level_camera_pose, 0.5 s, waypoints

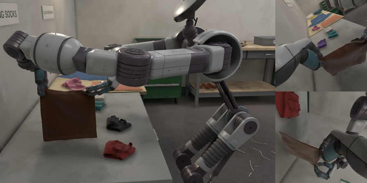R -208 350 1120, -93 34 -12, 12 0 -99, 0, tips 22 51 152, 30 72 154, 6 68 152. L -419 348 1094, 8 100 1, 12 0 -99, 0, tips 22 -50 152, 30 -69 154, 6 -66 153. Base. Camera 1394, 0 30 95, 100 -1 0
R448588530407534488512500401000t500500500i500500500m500500500 L395587523508600501512500401000t500500500i500500500m500500500 B500500500

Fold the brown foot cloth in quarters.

R447595541407535488513500401000t501508497i500492497 L394594534508600501513500401000t501488496i500508497m500502499
